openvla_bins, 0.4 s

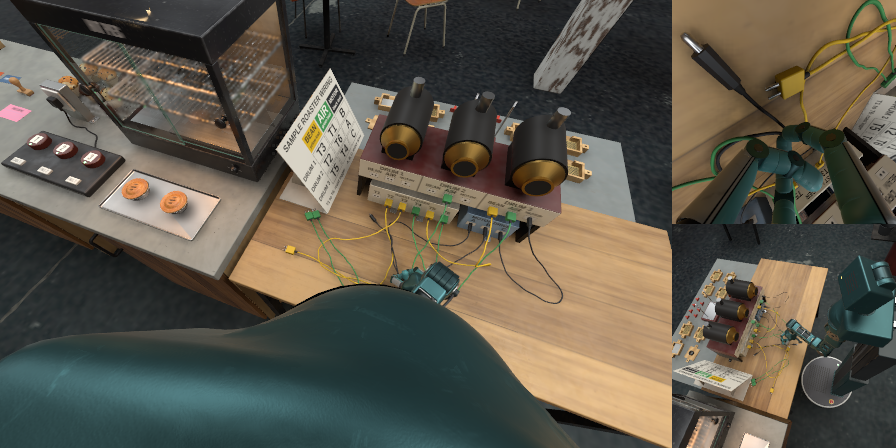R 199 165 851, -21 -11 97, -27 -95 -17, 12, tips 0 29 105, 6 3 148, -6 3 148. Base. Head 19 60. Camera 851, 0 -50 -87

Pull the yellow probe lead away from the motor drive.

130 134 124 128 128 129 18 128 128 128 128 128 128 128 128 128 128 128 128 128 128
